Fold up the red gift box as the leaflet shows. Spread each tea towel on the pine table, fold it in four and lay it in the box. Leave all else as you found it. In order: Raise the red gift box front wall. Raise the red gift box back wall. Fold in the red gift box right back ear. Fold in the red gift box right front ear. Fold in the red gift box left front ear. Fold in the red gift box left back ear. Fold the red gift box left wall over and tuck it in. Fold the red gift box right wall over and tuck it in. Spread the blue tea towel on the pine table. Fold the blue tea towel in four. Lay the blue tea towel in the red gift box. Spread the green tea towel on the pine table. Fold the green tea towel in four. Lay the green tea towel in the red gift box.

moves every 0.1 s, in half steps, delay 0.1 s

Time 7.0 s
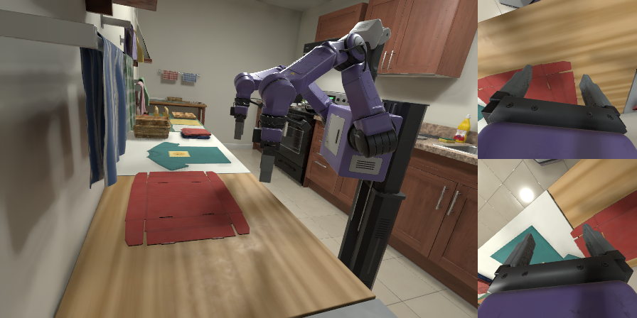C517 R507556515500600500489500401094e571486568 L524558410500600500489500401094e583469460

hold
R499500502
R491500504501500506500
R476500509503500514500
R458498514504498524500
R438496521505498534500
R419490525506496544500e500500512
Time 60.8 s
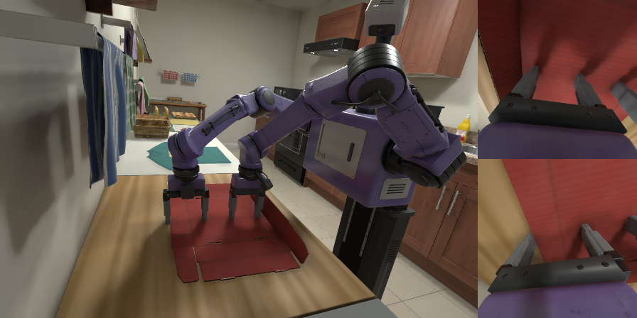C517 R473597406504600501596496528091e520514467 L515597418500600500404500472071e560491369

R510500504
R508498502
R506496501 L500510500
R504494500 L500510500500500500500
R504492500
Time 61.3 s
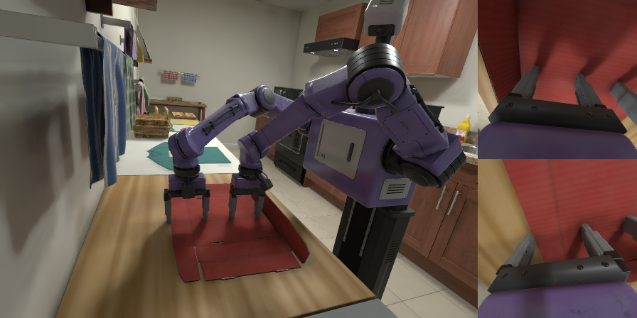C517 R474596406505600501596494528091e520514468 L515597418500600500404500472071e560491369

R504490500
R504488500
R506488501
R506486501
R506484501
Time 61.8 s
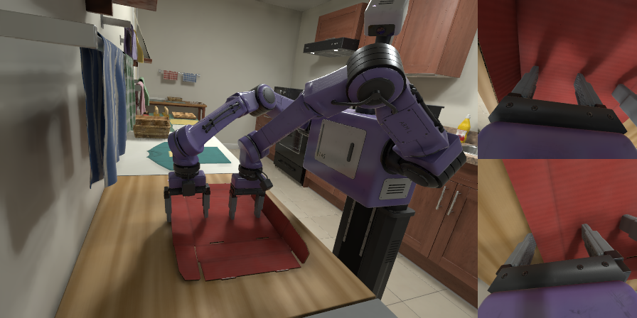C517 R474594407506600501596494528091e520512468 L515597418500600500404500472071e560491369

R509482501
R506484501
R506486501
R505486503
R506486501
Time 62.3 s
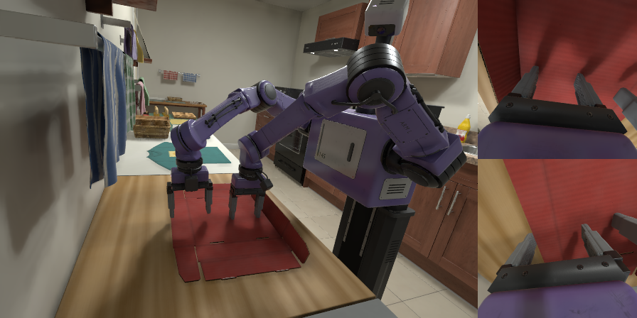C517 R476591407506600502596494528090e521509469 L515597418500600500404500472071e560491369

R508486502
R508486502
R510488504
hold
hold
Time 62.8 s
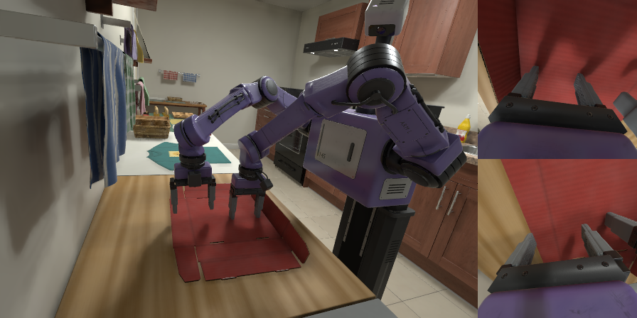C517 R478588407506600501596494528090e521506470 L515597418500600500404500472071e560491369

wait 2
R497502498 L500500500
R495502497 L500488500500500500505
R493502496 L501474498
R493502496 L503462499500500500506
R493502496 L508454498
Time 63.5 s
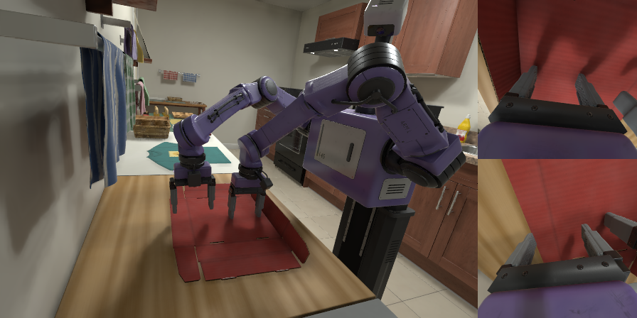C517 R477588407507600502596493528090e521507470 L515595418500600500404500472081e562489369

R493502496 L510452499499500502505
R491504495 L515450498e527476484
R491504495 L520450498500500500504e530476481
R493506493 L530454497e530476481
R493506493 L537462497500500500500
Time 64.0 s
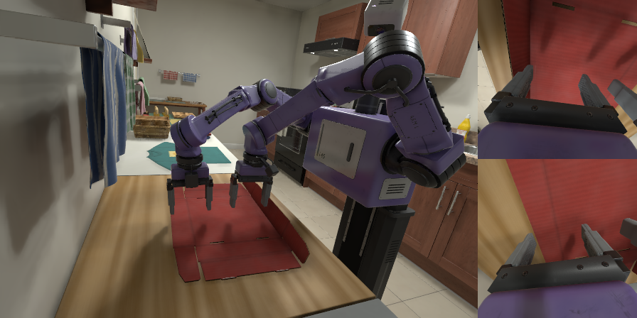C517 R475589406507600502596493528090e521509468 L518585418499600500404499472090e568484366

R493508493 L542476500
R491508495 L543488503
R491510495 L537498504
R491512495 L533508504
R493512496 L521518504
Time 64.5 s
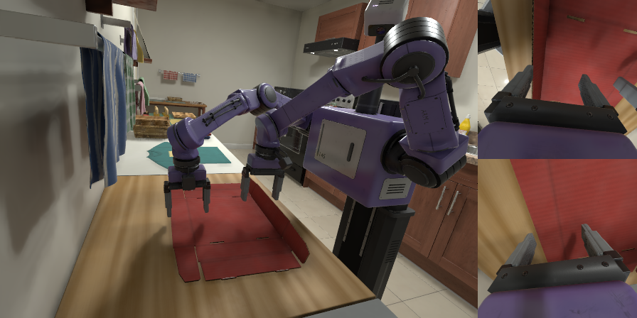C517 R474590405507600502596493528090e521513466 L526581418499600500404499472090e573480365

R493510496 L511528502
R498512496 L500532500
R498512496 L494532499
R497512498 L488534497
R498510499 L484536495
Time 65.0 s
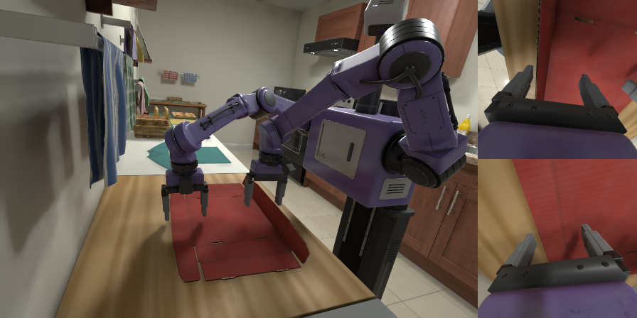C517 R473593404506600502596493528090e521516465 L527586418499600500404499472090e570481366

R498510499 L480538495
R498510499 L480536495
R498510499 L480534495e478524501
R500508500 L483532494
R500510500 L483532494
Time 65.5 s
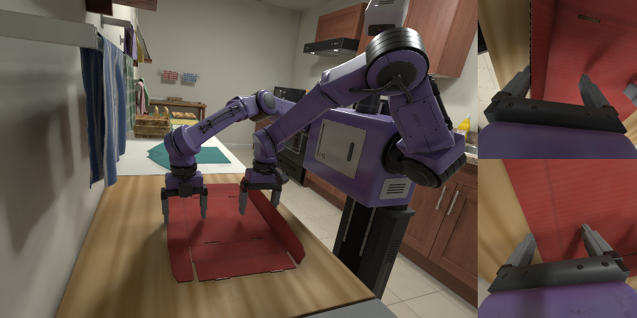C517 R473595404506600502596494528090e521518465 L524593417500600500404500472090e565486367

R500512500 L486526496
R500512500 L492520498
R502510501 L496514500
R502510501
hold
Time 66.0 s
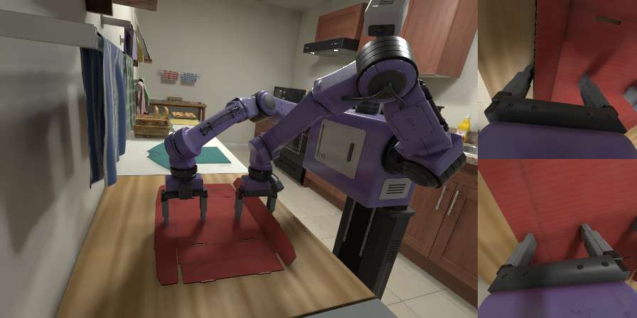C517 R473596404505600501596494528090e521518465 L522597416499600500404499472090e563488368

hold
L498506499501500498487
L498506499501500498475
hold
L503506499501500498487
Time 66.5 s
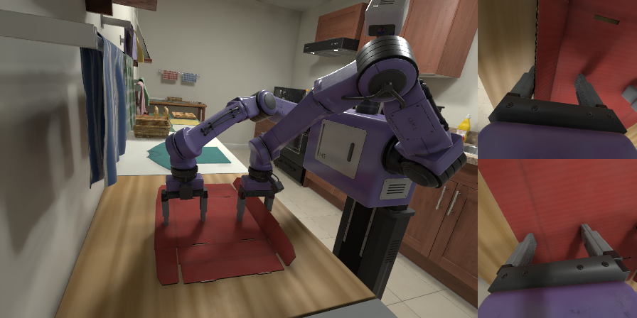C517 R472596404505600501596495528090e521517465 L521597416498600500404498472065e563488368

hold
L503506499501500498487
hold
R502510501502500497503 L503506499500500496486
hold
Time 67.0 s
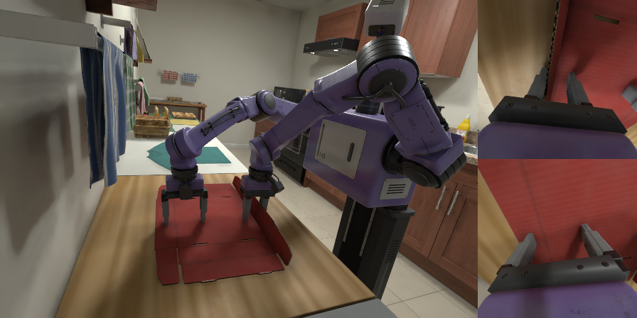C517 R473596404505600501596495528089e521517465 L521597416498600500404498472027e564487368

L503506499500500496487
L503504499
L503504499501500498486
hold
L498504499
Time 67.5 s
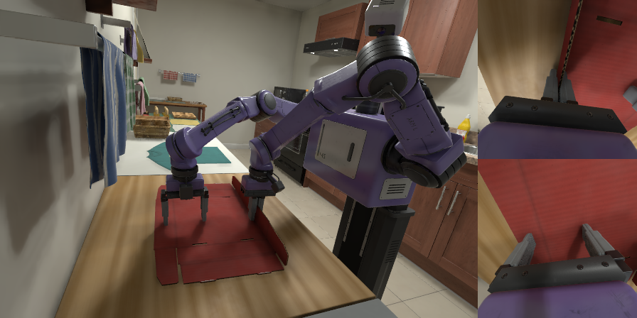C517 R473596404505600501596495528092e521517465 L522597417499600500404499472006e563488368

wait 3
R502508501
R502504501
R502502501
R502498501501498498500
R502496501 L504504500
R502492501 L512504503
R500488500 L522504506
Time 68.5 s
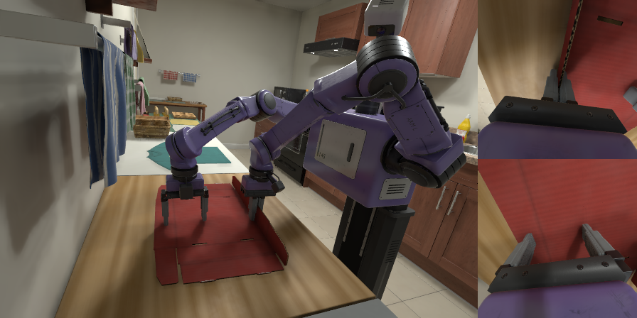C517 R473596404505600502596494528093e521517465 L522597417499600500404499472006e564487368

R501488498501498498500 L531504510501498498500
R503488499 L535504512
R504490498 L537504513501496498500
R504494498500498500500 L537504513
R507500497 L535504512
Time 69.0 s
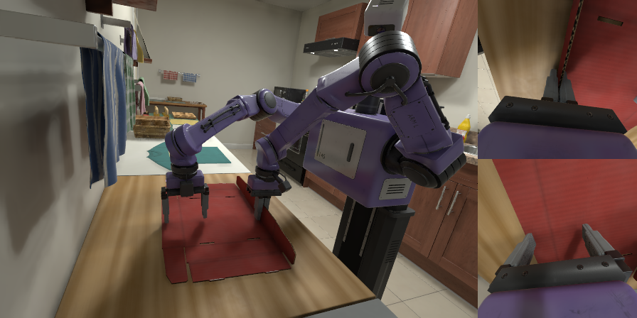C517 R473593404506600502595494529093e521516465 L528597419499600500404499471006e566484370

R507504497 L532502513501498498500
R504506498 L529502511501498498500
R503512499 Le500500500
R503518499
R503520499
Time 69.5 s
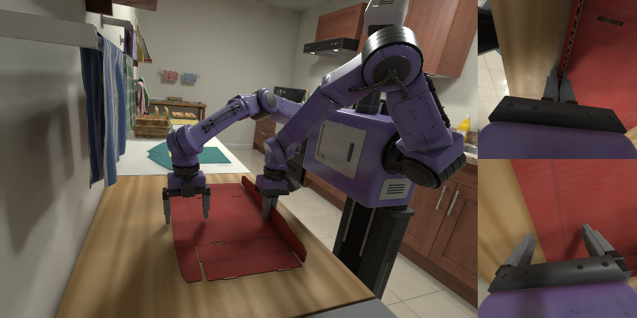C517 R474594403506600502595494530093e521516465 L533597420499600500405499470006e567483371

R500516500
R500510500
hold
hold
hold
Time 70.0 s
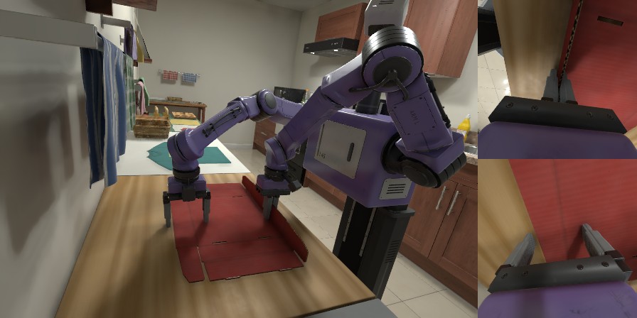C517 R474597403505600502595494530092e521517464 L534597421499600500405499470006e567483371

R504506500
R510506504
R512508503
R514508504 L497502501
R516508505 L496502500
R516508505500500496500 L494502499
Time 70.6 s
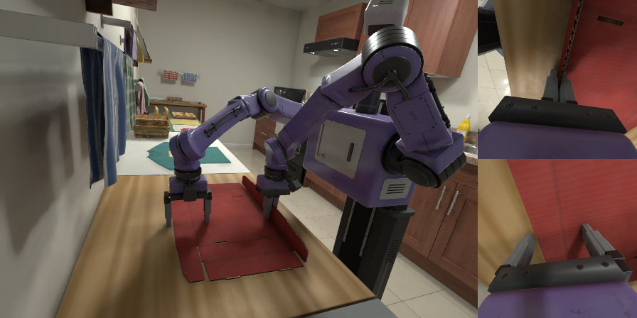C517 R475597403504600501595496529093e521514465 L534597421500600500405500470006e566483371

R514506504
R511502505
R510500504
R510498504
R509496501502500497500
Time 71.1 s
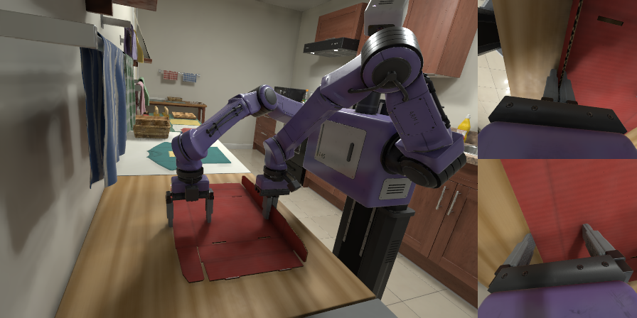C517 R476597404505600501595495529094e521513466 L534597421500600500405500470006e566483370

R509494501
R509492501
R509492501
R509490501
R509490501
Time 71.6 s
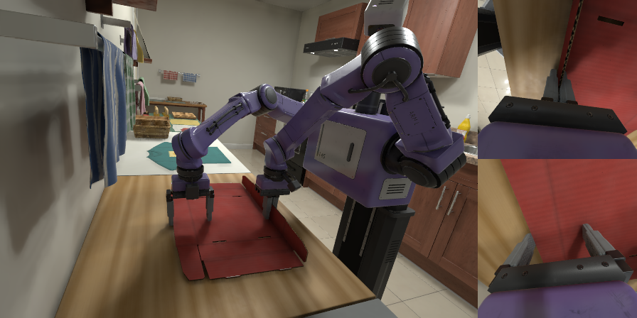C517 R476595404505600501596495529094e522512466 L534597421500600500405500470006e566483370

R511488502
R511488502
R512486503
R513486501
R513490501
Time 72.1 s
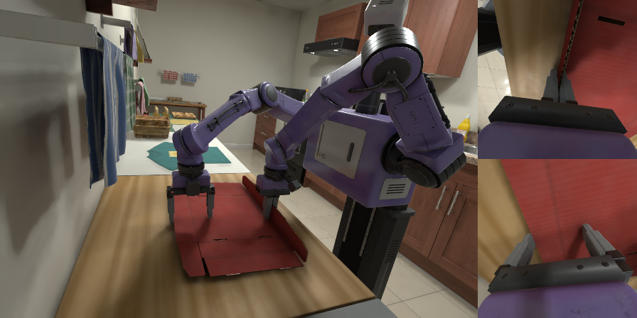C517 R477592404504600501596495529094e522510467 L534597421500600500404500470006e566483370

L492502498
hold
hold
R513498501
R515494502
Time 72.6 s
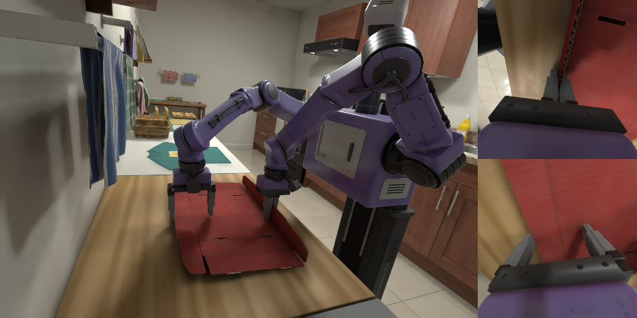C517 R477591404504600501596496529094e522509467 L534597421500600500405500470006e566483370

R517490503
R521490504
R521490504
R523492505
R526492504
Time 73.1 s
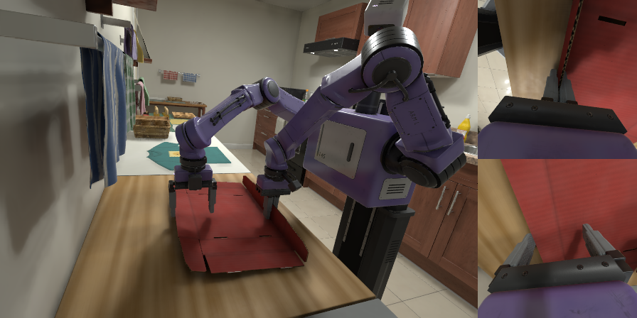C517 R478589404503600501596497529094e523506468 L534597421501600500404501470006e566483370

R527494505
R529494506
R527496505
R523494505
R512492503
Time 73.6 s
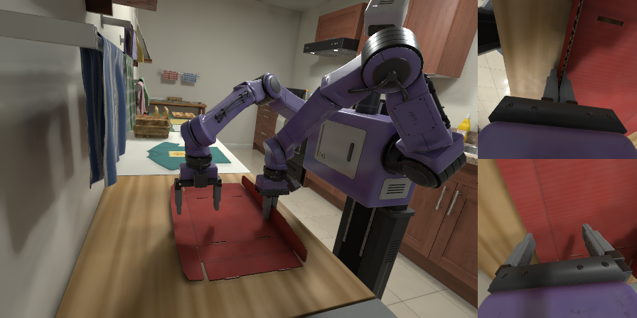C517 R482587405505600501595495529093e524503469 L533597420500600500405500470006e566483370

R508494502
hold
R502500501
hold
hold
hold
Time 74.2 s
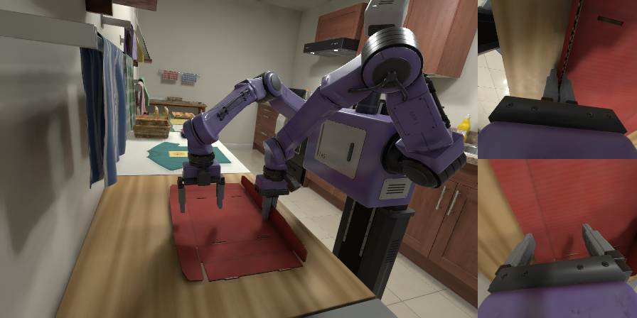C517 R483586406506600502595494529093e524502470 L533597420500600500405500470006e566483370

hold
R500500500
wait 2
R492500498
R483502494501500498500
R473506490
R465512488502500497500
R462518489
R465526488500500496500
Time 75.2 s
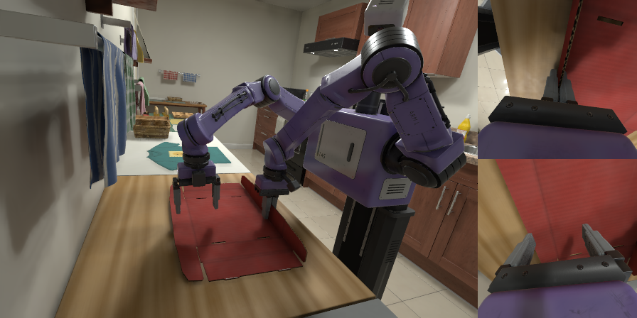C517 R479587404507600503595492529093e522509466 L533597420500600500405500470006e566483370

R470532491
R479536492499500497500
R487536494
R495532497501500498500
R503522499
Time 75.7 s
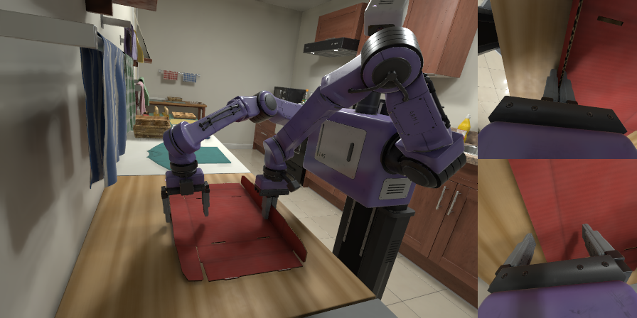C517 R474594403510599503595490529093e522520463 L533597420500600500405500470006e566483370

R508512502
R511504505
R513500506
R511498505
R511496505
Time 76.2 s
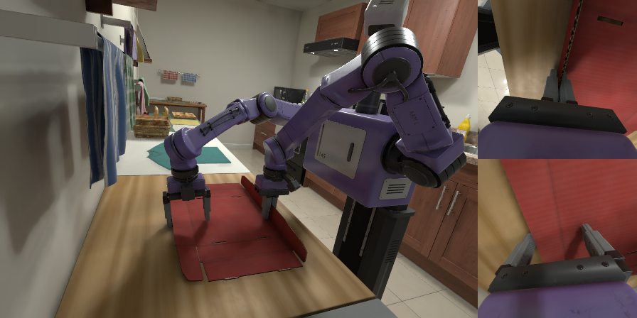C517 R476596403510599503595490529093e521517464 L533597420500600500405500470006e566483370

R511494502500500500497
R511488502
R512486503
R512482503
R515482502
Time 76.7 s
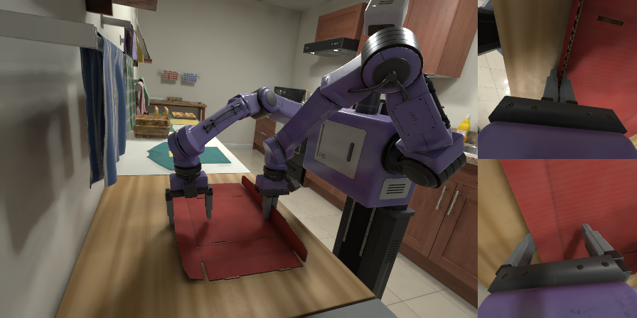C517 R476593404508600503595491529092e522514465 L533597421500600500405500470006e566483370

R517482503
R518482504
R520482505
R523484505
R523486505
